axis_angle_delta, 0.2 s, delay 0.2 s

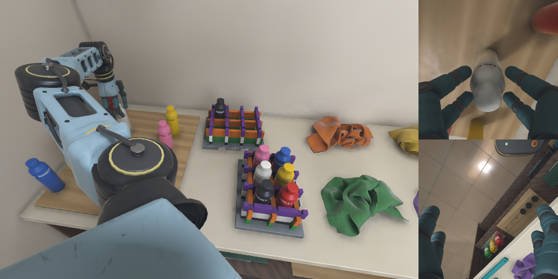R 378 -284 1164, 0 0 -100, 0 100 0, 112, tips 19 -66 131, 19 66 131, -19 66 131, -19 -66 131. L 61 786 1004, 0 0 -100, 40 92 0, 39, tips 19 27 131, 19 -27 131, -19 -27 131, -19 27 131. Base. Head 62 45. Camera 89 74 1454, 33 62 -71, 88 -47 0

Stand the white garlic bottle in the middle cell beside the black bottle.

right position: 0.0 0.0 0.0; rotation: 0.72 0.69 -0.01 0.1
left position: 0.0 -0.1 -0.7; rotation: 0.89 0.39 0.23 0.1; gripper: 3.8; thumb: 0.0 0.0 0.0; index: 0.0 0.1 0.0; middle: 0.0 0.0 0.0; ring: 0.0 0.0 0.1
base: 0.0 0.0 0.0
